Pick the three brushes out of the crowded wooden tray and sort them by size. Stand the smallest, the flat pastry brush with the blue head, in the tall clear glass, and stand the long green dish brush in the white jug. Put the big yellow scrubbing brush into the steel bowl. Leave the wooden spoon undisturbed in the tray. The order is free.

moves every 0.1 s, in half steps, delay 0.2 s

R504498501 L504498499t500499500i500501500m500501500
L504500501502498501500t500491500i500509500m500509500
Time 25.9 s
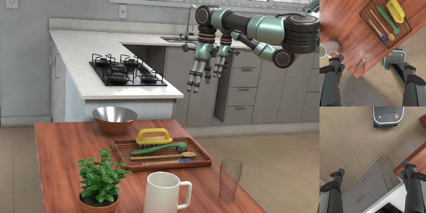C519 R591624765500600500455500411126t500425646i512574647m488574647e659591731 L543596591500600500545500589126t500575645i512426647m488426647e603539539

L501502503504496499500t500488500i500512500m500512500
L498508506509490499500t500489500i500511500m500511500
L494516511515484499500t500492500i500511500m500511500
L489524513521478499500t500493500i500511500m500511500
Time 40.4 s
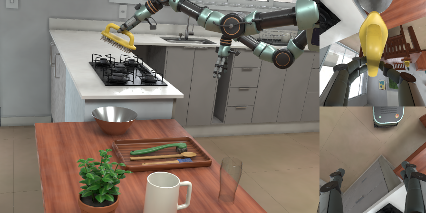C519 R591625765500600500455500411126t500425646i512574647m488574647e659591731 L465570687427567515480500402020t500520645i512484646m488482647e577548642

R503540499e497538501 L504538499e497534501
R503548499e497542501 L504546499e498538499
R503552499e499544502 L505552497e498540499
R503546499e497542501 L505546497e498538499
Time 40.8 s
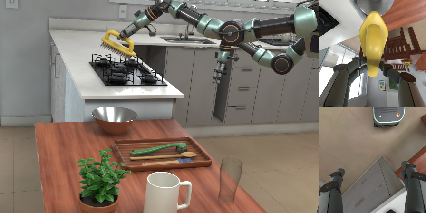C519 R591633765500600500455500411126t500425646i512574647m488574647e659598731 L465578687427567515480500402020t500520645i512484646m488482647e577555642

R503540499e497540503 L503538497e497534501
R503538499e495540503 L503536497e497534501
R503540499e495540503 L505540497e497536501
R500542500e495540503 L504540499e497536501
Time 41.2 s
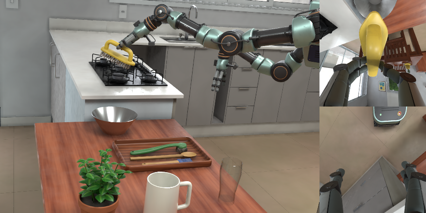C519 R592643765500600500455500411126t500425646i512574647m488574647e660608731 L464588687427567515480500402020t500520645i512484646m488482647e577565642

R500542500e497540503 L504542499e497536501
R503540499e497540501 L504538499e497534501
R503538499e497540501 L505536497e497534501
R503538499e497540503 L505534497e497534501
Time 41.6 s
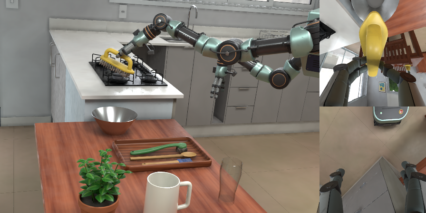C519 R591652765500600500455500411126t500425646i512574647m488574647e659617731 L465597687427567515480500402020t500520645i512484646m488482647e577574642

R503540499e497542503 L503540497e497536501
R503540499e497542503 L503540499e497534501
R503544499e497544501 L503542497e497538501
R503544499e497542501 L504540499e497538501
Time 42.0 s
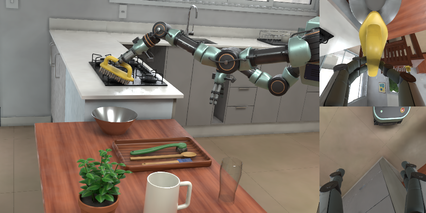C519 R591661765500600500455500411126t500425646i512574647m488574647e660625731 L465606687427567515480500402020t500520645i512484646m488482647e577583642

R503540499e497540501 L505540497e497536501
R503536499e495540503 L504538499e497534501
R502540501e497542503 L505540497e497536501
R500544500e497542503 L504540499e497538501
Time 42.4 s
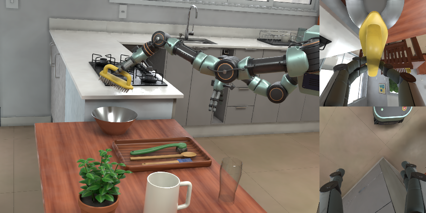C519 R592670765500600500455500411126t500425646i512574647m488574647e660635731 L465615687427567515480500402020t500520645i512484646m488482647e577592642

R503542499e497540501 L503538499e497536501
R503540499e497540501 L503538499e497534501
R503540499e497540501 L503540497e498536499
R503538499e497540503 L505538497e497538501
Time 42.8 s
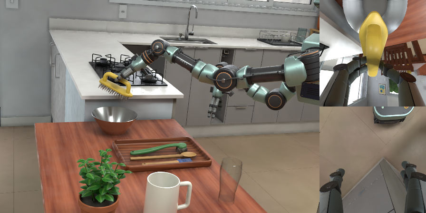C519 R592679765500600500455500411126t500425646i512574647m488574647e659644731 L464624687427567515480500402020t500520645i512484646m488482647e577601642

R503538499e497540501 L505538497e497538501
R500538500e497538503 L504536499e497534501
R500536500e495538503 L503534499e497532501
R503528499e495538503 L503526499e496530501
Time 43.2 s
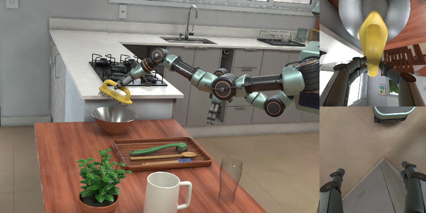C519 R592688765500600500455500411126t500425646i512574647m488574647e660652731 L465633687427567515480500402020t500520645i512484646m488482647e577610642

R503520499e495530503 L503520497e497524501
R503510499e495516503 L505508497e497510501
Lt500489496i500505498m500509497
R503500499 L504498499
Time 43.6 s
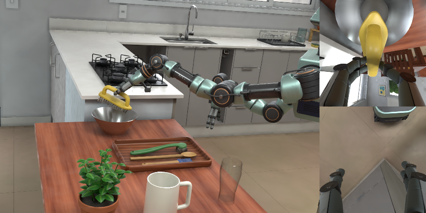C519 R591693765500600500455500411126t500425646i512574647m488574647e659660731 L464639687427567515480500402020t500520645i512484646m488482647e577617642

hold
hold
hold
L503504499499502502500
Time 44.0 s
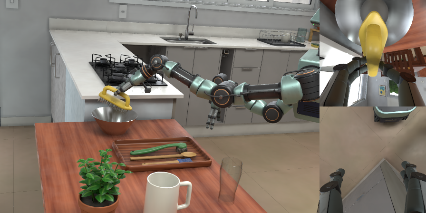C519 R592694765500600500455500411126t500425646i512574647m488574647e659661731 L465639687427567515480500402020t500520645i512484646m488482647e577618642

L503512499498502506500
L501530498498502508500
L500546500499502508500
L502562501
L504566499
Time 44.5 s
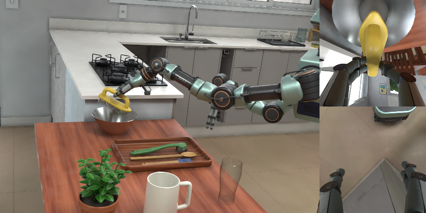C519 R592694765500600500455500411126t500425646i512574647m488574647e659661731 L464641687426565515479499402020t500520645i512484646m488482647e577620641

L503552499499500502500
L503538497
L504520499
L504510499
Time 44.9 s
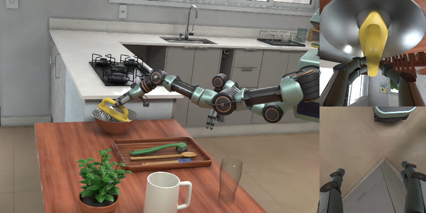C519 R591694765500600500455500411126t500425646i512574647m488574647e659661731 L464655687424563515479498402020t500520645i512484646m488482647e579625641

hold
hold
hold
Lt500495498i500503499m500505498
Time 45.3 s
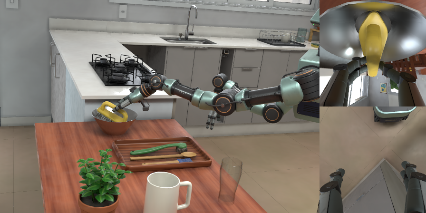C519 R592694765500600500455500411126t500425646i512574647m488574647e659661731 L464658687424563515479498402020t500520645i512484646m488482647e579626641

L505496497t500499500i500501500m500501500
L505494497t500502500i500498500m500499500
L505494497t500503500i500497500m500497500
L505494497t500504500i500496500m500496500
L505492497t500508500i500490500m500491500
L507490498i500489500
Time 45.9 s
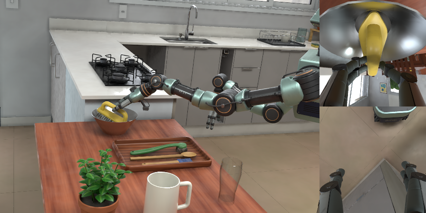C519 R592694765500600500455500411126t500425646i512574647m488574647e659661731 L464658687424563515479498402025t500523645i512481646m488480647e580626641

L509486497t500504500i500492500
L514476496
L518466495i500499500
L520460496
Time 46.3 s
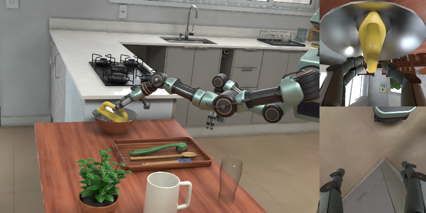C519 R592694765500600500455500411126t500425646i512574647m488574647e659661731 L465656687424563515479498402041t500530645i512471647m488472647e580627640

L520464496
L516470497
L511480497
hold
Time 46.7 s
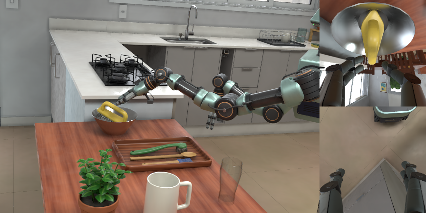C519 R592694765500600500455500411126t500425646i512574647m488574647e659661731 L469649686424563515479498402041t500530645i512471647m488471647e582630640

L503496497
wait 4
L500498500
hold
hold
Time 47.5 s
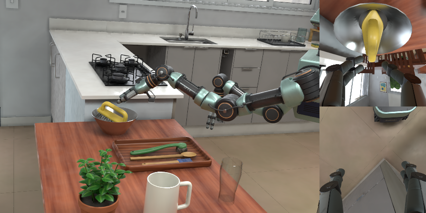C519 R592694765500600500455500411126t500425646i512574647m488574647e659661731 L469647686424563515479498402041t500530645i512471647m488471647e582631640

hold
R503494499 L503492499
R503482499e497482501 L503480499e498480499
R501466498e497464501 L503464499e498462499
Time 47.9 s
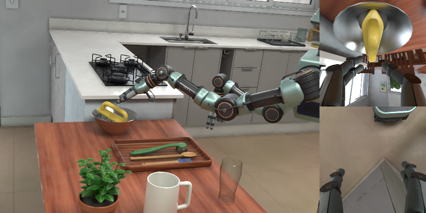C519 R592694765500600500455500411126t500425646i512574647m488574647e659661731 L469647686424563515479498402041t500530645i512471647m488471647e582630641

R500450500e497452501 L503450499e497450501
R503442499e495452503 L503442497e496448501
R503446499e495454503 L503446499e496450501
R500454500e497454501 L503452499e497452501
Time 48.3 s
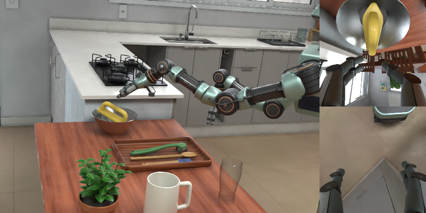C519 R591686765500600500455500411126t500425646i512574647m488574647e659655731 L469639686424563515479498402041t500530645i512471647m488471647e582625641

R500458500e497454501 L503458499e498454499
R503460499e499456502 L503460499e498454499
R503468499e502458501 L503468499e500458500
hold
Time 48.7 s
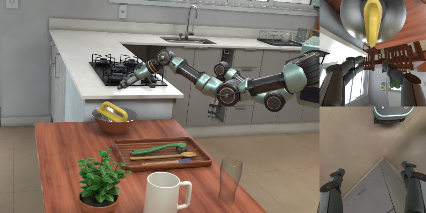C519 R591677765500600500455500411126t500425646i512574647m488574647e658646731 L469630686424563515479498402041t500530645i512471647m488471647e582615641

hold
hold
hold
hold
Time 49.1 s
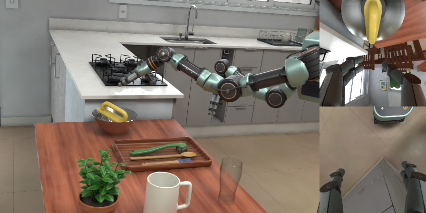C519 R592674765500600500455500411126t500425646i512574647m488574647e659641731 L469627686424563515479498402041t500530645i512471647m488471647e582611641

L507500492501498496500
L511506480501496492500
L518516464501492484500
L524526451503488478500
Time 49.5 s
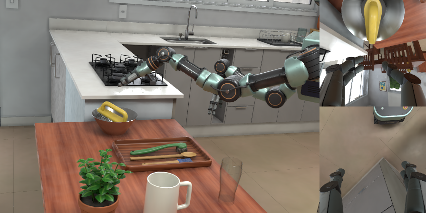C519 R592674765500600500455500411126t500425646i512574647m488574647e659641731 L470628685425564515479498402041t500530645i512471647m488471647e582611640

L530534438503484470500
L535536429503480465500
L539538424503480465500
L542542423503480465500
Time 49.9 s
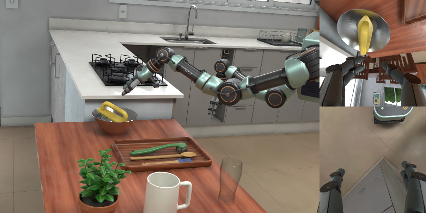C519 R591674765500600500455500411126t500425646i512574647m488574647e659641731 L475634674436576509489503401041t500530645i512471647m488471647e581613636

L542540423503480463500
L544542422502480463500
L545544424502482463500
L548548423502480463500
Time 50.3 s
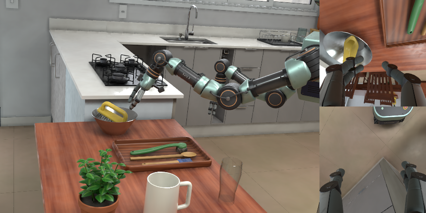C519 R591674765500600500455500411126t500425646i512574647m488574647e659641731 L483643658456590503505506400041t500530645i512471647m488471647e580615628

L548548423501480465500
L549550421501480465500
L545542431502482467500
L541536438503482472500
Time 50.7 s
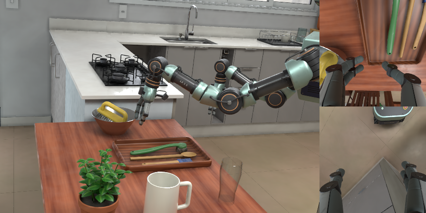C519 R591674765500600500455500411126t500425646i512574647m488574647e659641731 L493654643480598500520504402041t500530645i512471647m488471647e578617619

L531526455502488480500
L519516473500494487500
L511506487
hold
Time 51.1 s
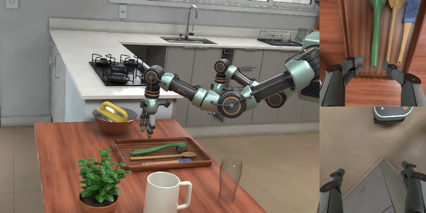C519 R591674765500600500455500411126t500425646i512574647m488574647e659641731 L501661631498600501530501405041t500530645i512471647m488471647e578618611

L504496501500500500500
L502496501
hold
L503498499m500501500
L502506501t500497499i500503499m500504499
L504518501t500499500i500502500m500502500
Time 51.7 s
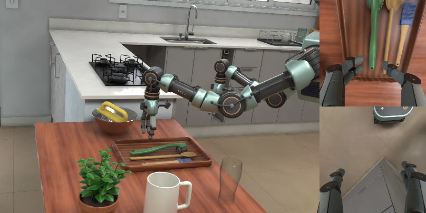C519 R591674765500600500455500411126t500425646i512574647m488574647e659641731 L502662630500600500531500405041t500530645i512471647m488471647e578618610

L504534501t500496499i500503499m500503499
L504548499t500501500i500499500m500499500
L502556501t500500501i500500501m500499500
L502556501t500501501
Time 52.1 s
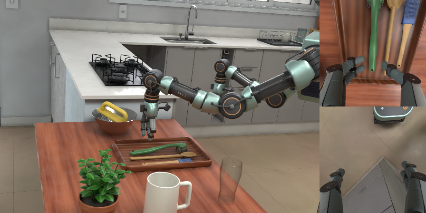C519 R591674765500600500455500411126t500425646i512574647m488574647e659641731 L502666630500600500531500405037t500528645i512473646m488474647e578619610

L502546501
L504534501
L504520501
L503510499
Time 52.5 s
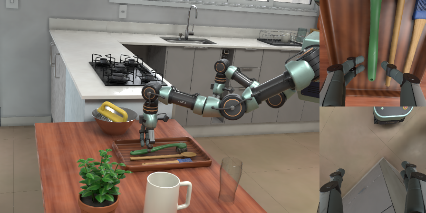C519 R591674765500600500455500411126t500425646i512574647m488574647e659641731 L502678630500600500531500405038t500528646i512473647m488473646e579620611

hold
L503498499500498500500
hold
hold
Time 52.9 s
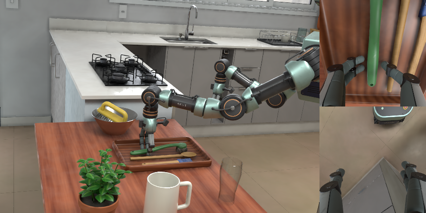C519 R591674765500600500455500411126t500425646i512574647m488574647e659641731 L502681630500600500531500405038t500528646i512473647m488473646e579621611

hold
hold
L504496501
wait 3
L502500501
L502504501
L502506501
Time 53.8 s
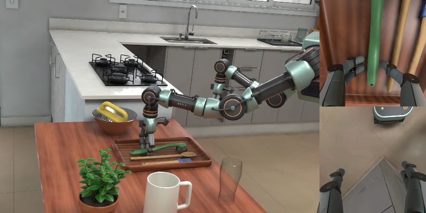C519 R591674765500600500455500411126t500425646i512574647m488574647e659641731 L502681631500600500532500405038t500528646i512473647m488473646e579621611

L503508499
L503496499
Li500499500
hold
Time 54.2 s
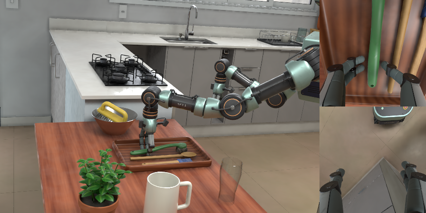C519 R592674765500600500455500411126t500425646i512574647m488574647e659641731 L502681631500600500532500405038t500528646i512473647m488473646e579620612

hold
hold
hold
L504498499t500495500i500505500m500505500
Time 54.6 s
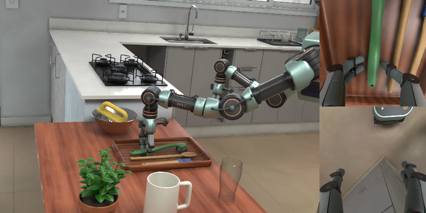C519 R591674765500600500455500411126t500425646i512574647m488574647e659641731 L502681631500600500532500405038t500528646i512473647m488473646e579620612

hold
Lt500495500i500505500
Lt500495500i500505500m500505500
Lt500495500i500505500m500505500
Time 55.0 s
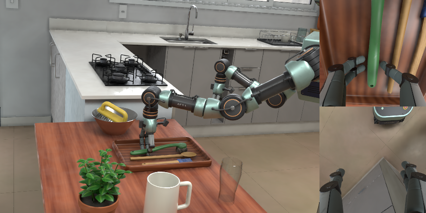C519 R591674765500600500455500411126t500425646i512574647m488574647e659641731 L502681631500600500532500405032t500525646i512476647m488476646e579621611

Lt500495500i500505500
Lt500495500i500505500m500505500
Lt500500499i500502500m500499500
Lt500494498i500504499m500504499
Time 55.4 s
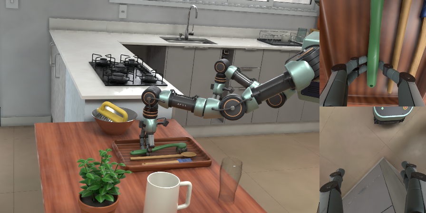C519 R591674765500600500455500411126t500425646i512574647m488574647e659641731 L502681631500600500532500405023t500520646i512481647m488480647e579621611

Lt500488496i500508497m500508497
Lt500484494i500512496m500512496
Lm500512496
Lt500485494i500513496m500513496
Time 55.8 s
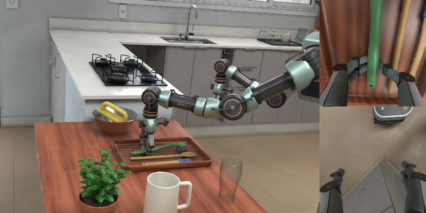C519 R591674765500600500455500411126t500425646i512574647m488574647e659641731 L502681631500600500532500405021t500519645i512482647m488481647e579621611

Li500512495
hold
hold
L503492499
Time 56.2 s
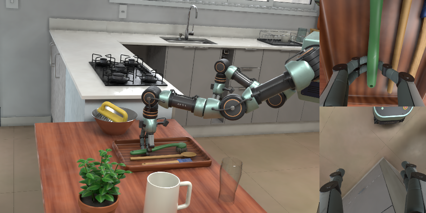C519 R591674765500600500455500411126t500425646i512574647m488574647e659641731 L502681631500600500532500405019t500518645i512482647m488481647e579621611

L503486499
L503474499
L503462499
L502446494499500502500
